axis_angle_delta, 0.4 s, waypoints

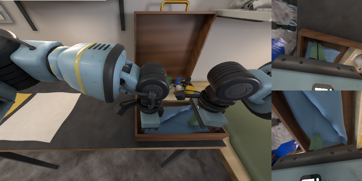R 397 -220 25, 0 -1 -100, 99 -11 0, 0. L 395 -39 25, 1 -1 -100, 100 3 1, 2. Base. Head 0 43. Camera 228 0 361, 73 0 -68, 0 -100 0

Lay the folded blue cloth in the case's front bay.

right position: 0.0 -1.4 -0.1; rotation: 0.02 0.00 1.00 5.0
left position: 0.0 0.0 -0.3; rotation: 0.91 0.42 -0.03 0.2
base: 0.0 0.0 0.0
head: 0.0 -0.1
